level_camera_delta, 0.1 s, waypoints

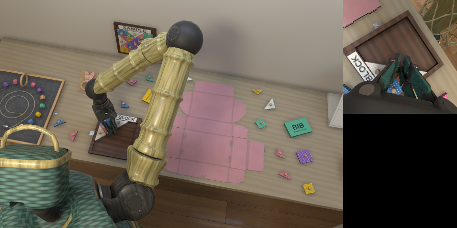R -224 1405 668, 18 93 -33, -87 0 -49, 10. Base. Camera 2251, 3 88 47, 100 -3 0

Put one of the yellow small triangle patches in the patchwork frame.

R499504502501501500496 B500500500
